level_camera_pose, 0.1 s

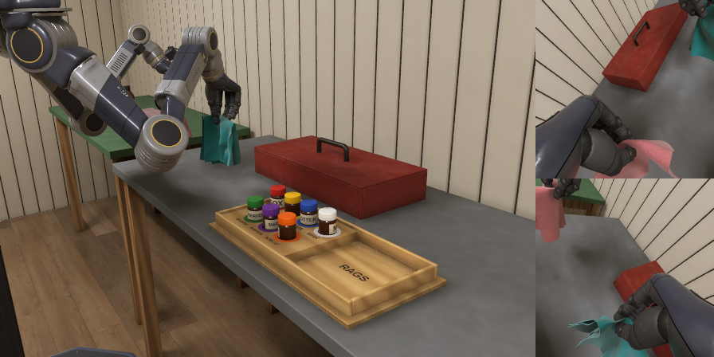R -141 258 1301, -8 100 4, 41 -1 91, 0, tips 12 37 124, 21 50 126, 3 51 125, -13 47 122, -28 49 109. L -291 259 1569, 0 100 -9, -100 1 4, 0, tips 14 -34 124, 21 -48 125, 3 -49 125, -12 -47 121, -28 -49 109. Base. Camera 474, -1 32 95, 100 4 0
R465565575492600504541499591000t500500500i500500500m500500500r500500500l500500500 L427565642500600491400501504000t500500500i500500500m500500500r500500500l500500500 B500500500

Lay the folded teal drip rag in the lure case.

R464563575493600505554500584000t504518493i499489495m501495497r500501500l500501500 L426563640502600491401501489000t503484495i499510495m500504498
